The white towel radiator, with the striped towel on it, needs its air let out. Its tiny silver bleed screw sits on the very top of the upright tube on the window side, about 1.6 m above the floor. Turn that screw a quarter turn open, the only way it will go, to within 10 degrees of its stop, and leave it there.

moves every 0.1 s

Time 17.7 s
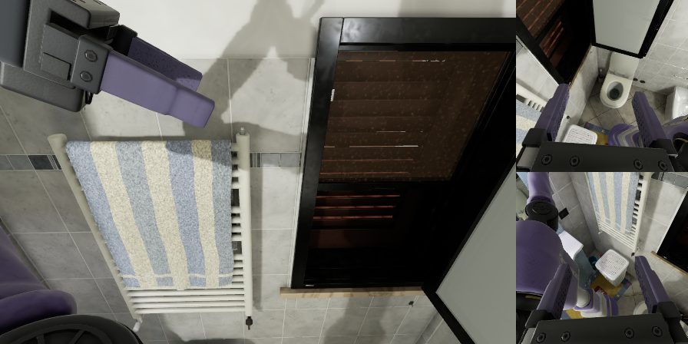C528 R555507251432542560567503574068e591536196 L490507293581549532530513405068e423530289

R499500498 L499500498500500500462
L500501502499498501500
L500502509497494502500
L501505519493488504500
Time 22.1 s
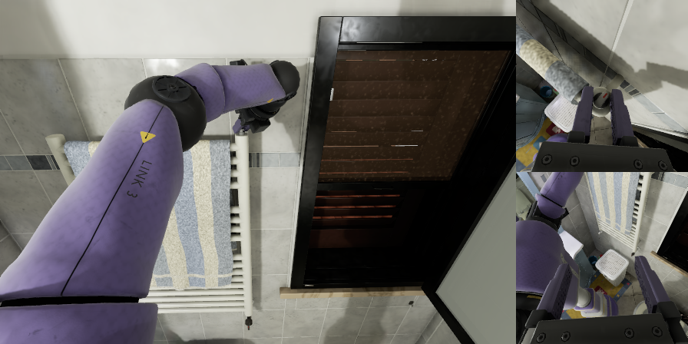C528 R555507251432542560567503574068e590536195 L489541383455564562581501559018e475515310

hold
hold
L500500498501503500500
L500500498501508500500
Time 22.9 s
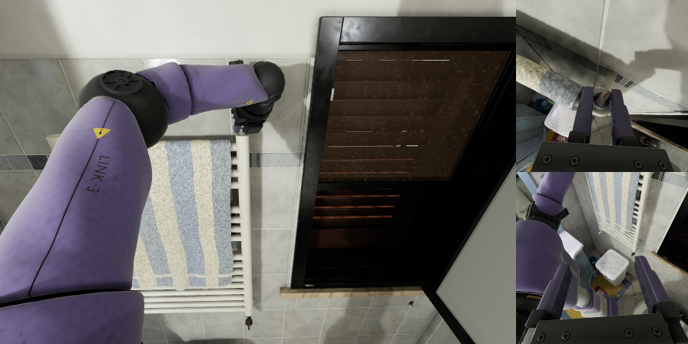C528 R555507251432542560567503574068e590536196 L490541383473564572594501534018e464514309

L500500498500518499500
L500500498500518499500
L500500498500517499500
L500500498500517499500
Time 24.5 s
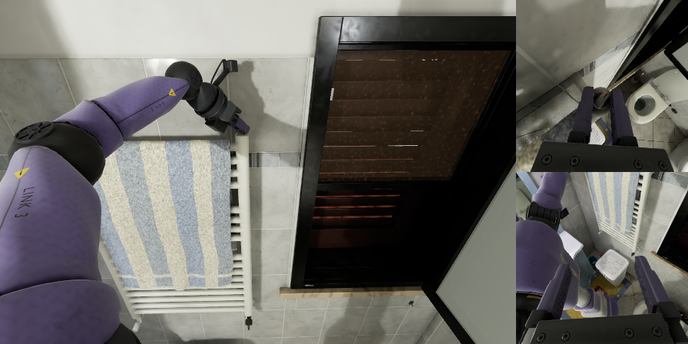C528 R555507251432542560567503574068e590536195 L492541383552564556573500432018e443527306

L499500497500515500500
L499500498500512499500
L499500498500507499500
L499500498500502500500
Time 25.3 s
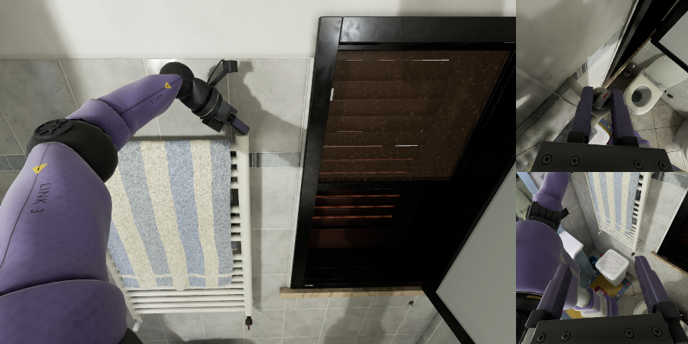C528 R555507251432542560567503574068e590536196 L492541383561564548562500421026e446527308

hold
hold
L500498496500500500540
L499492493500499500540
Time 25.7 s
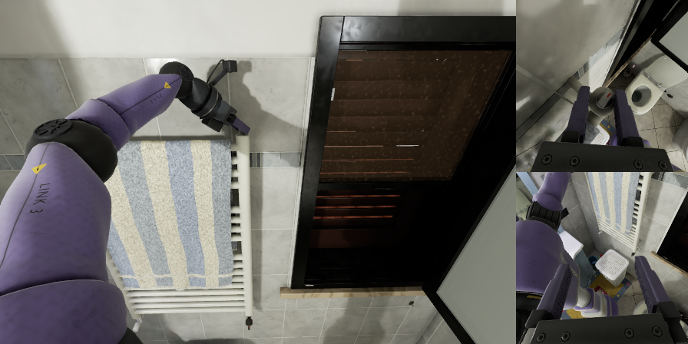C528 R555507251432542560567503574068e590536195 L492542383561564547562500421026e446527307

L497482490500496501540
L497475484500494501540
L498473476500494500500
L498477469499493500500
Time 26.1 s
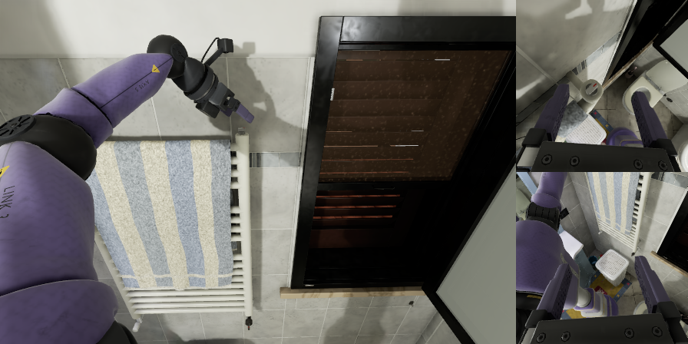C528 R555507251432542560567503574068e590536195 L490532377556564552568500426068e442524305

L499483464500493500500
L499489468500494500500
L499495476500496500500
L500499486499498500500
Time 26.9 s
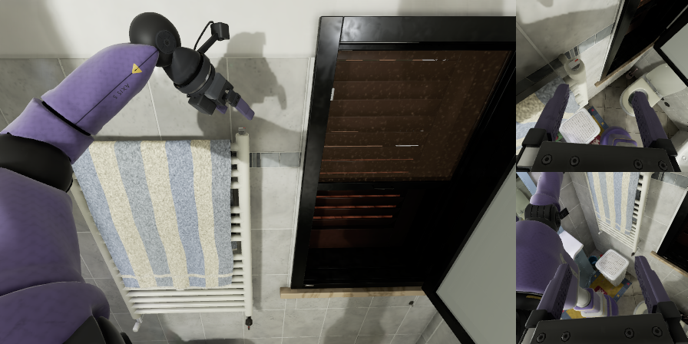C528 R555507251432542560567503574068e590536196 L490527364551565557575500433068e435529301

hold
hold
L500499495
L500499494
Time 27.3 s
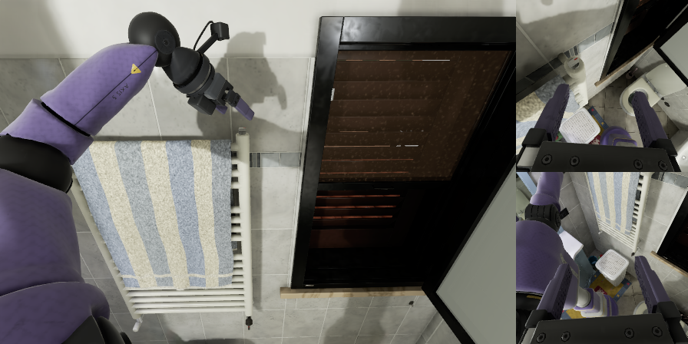C528 R555507251432542560567503574068e590536196 L490527363551565557575500433068e435529302

L499498495
hold
L500499497
hold
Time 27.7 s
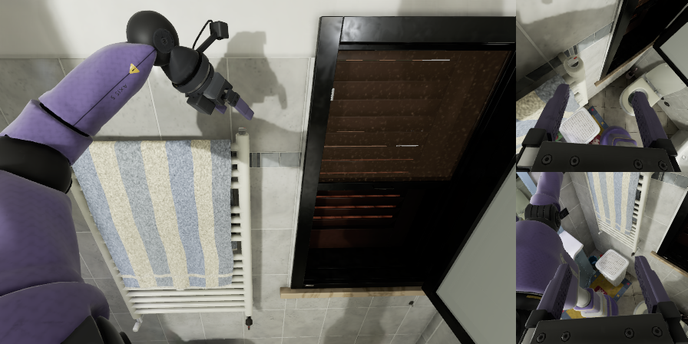C528 R555507251432542560567503574068e590536196 L490527363551565557575500433068e435529301

hold
hold
hold
hold
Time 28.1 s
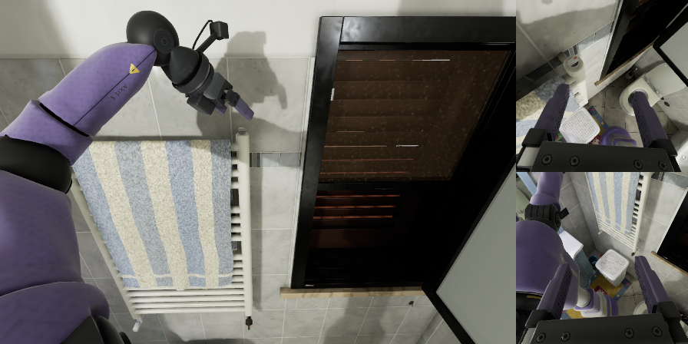C528 R555507251432542560567503574068e590536196 L490527363551565557575500433068e435529301

hold
hold
hold
hold
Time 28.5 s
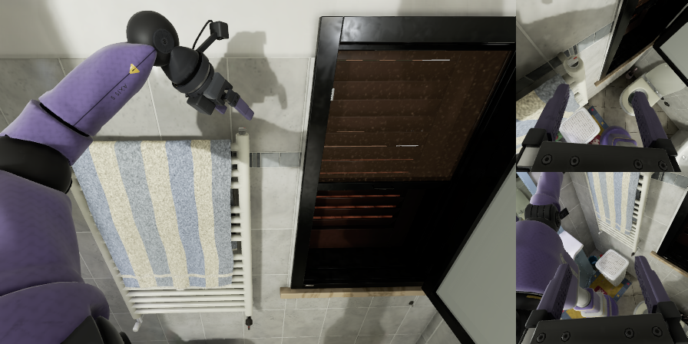C528 R555507251432542560567503574068e590536196 L490527363551565557575500433068e435529301

hold
hold
hold
hold
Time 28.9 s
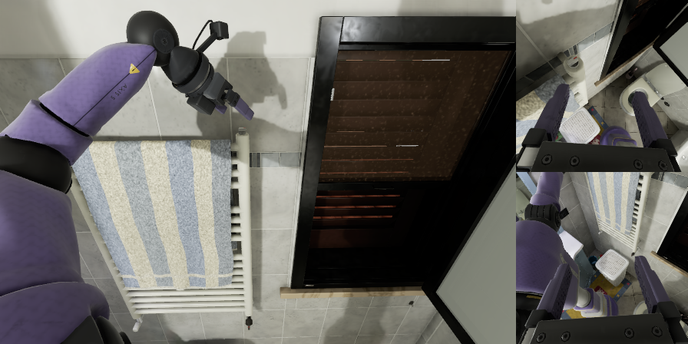C528 R555507251432542560567503574068e590536196 L490527363551565557575500433068e435529301

done
